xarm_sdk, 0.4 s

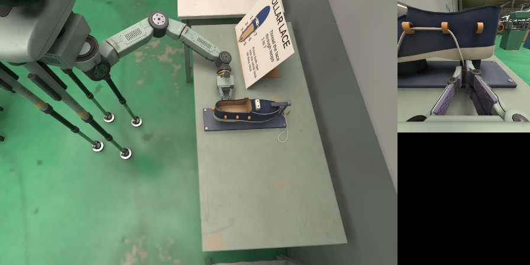R 838 12 39, 25 -96 -13, -97 -25 0, 6. Base. Camera 809 -526 1024, -7 35 -93, 98 21 0
arm.set_servo_cartesian([838.1, 11.6, 38.8, -178.8, -82.3, -76.5])
arm.set_gripper_position(42)
base.move(0.0, 0.0, 0.0)

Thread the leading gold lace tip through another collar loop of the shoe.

arm.set_servo_cartesian([837.4, 12.9, 38.7, -179.3, -82.0, -75.8])
arm.set_gripper_position(0)
